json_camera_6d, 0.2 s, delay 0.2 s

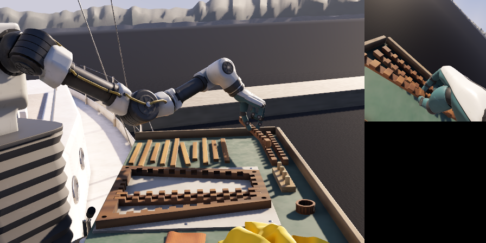R 238 18 1566, 5 98 21, 100 -6 7, 3, tips 15 34 124, 16 61 125, 6 45 63, -10 42 56, -22 41 51. Base. Camera 448, -5 -98 -21
{"arm": {"position": [0.238, 0.018, 1.566], "rotation": [-0.082, -0.210, 0.974, 0.995, -0.064, 0.070], "gripper": 0.003, "thumb": [0.015, 0.034, 0.124], "index": [0.016, 0.061, 0.125], "middle": [0.006, 0.045, 0.063], "ring": [-0.010, 0.042, 0.056], "little": [-0.022, 0.041, 0.051]}, "base": [0.000, 0.000, 0.000]}

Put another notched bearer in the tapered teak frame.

{"arm": {"position": [0.212, 0.021, 1.534], "rotation": [-0.543, -0.146, 0.827, 0.839, -0.078, 0.538], "gripper": 0.000, "thumb": [0.016, 0.043, 0.121], "index": [0.017, 0.052, 0.122], "middle": [0.006, 0.045, 0.063], "ring": [-0.011, 0.042, 0.057], "little": [-0.021, 0.041, 0.052]}, "base": [0.000, 0.000, 0.001]}
